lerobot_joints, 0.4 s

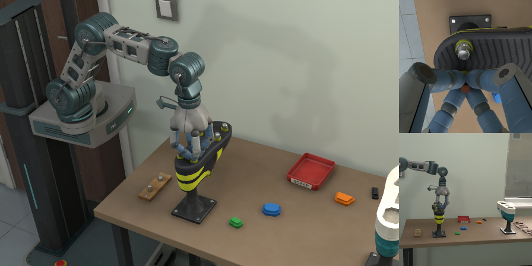R joints 62 -54 27 79 0 74 -45, 572 -206 228, 0 0 -100, 80 60 0, 7, tips 0 -13 156, 14 0 157, 0 12 157, -12 0 156. Torso joints 562. Base. Camera 1161 -1353 1157, -37 74 -56, 91 41 -5
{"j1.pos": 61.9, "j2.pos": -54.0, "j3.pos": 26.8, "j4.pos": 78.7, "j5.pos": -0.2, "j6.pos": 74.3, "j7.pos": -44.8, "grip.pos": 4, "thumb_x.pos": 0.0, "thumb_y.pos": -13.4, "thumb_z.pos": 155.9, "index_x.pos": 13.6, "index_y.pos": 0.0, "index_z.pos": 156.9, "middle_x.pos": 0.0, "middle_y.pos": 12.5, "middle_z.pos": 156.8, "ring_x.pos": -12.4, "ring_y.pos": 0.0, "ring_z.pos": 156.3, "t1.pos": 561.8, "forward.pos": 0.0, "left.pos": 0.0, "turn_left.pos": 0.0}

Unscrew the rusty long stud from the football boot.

{"j1.pos": 65.6, "j2.pos": -58.7, "j3.pos": 28.7, "j4.pos": 75.7, "j5.pos": 0.5, "j6.pos": 75.6, "j7.pos": -100.5, "grip.pos": 0, "thumb_x.pos": 0.0, "thumb_y.pos": 10.7, "thumb_z.pos": 139.9, "index_x.pos": -23.6, "index_y.pos": 0.0, "index_z.pos": 127.6, "middle_x.pos": 0.0, "middle_y.pos": -23.5, "middle_z.pos": 128.8, "ring_x.pos": 22.6, "ring_y.pos": 0.0, "ring_z.pos": 128.9, "t1.pos": 561.6, "forward.pos": 0.0, "left.pos": 0.0, "turn_left.pos": 0.0}
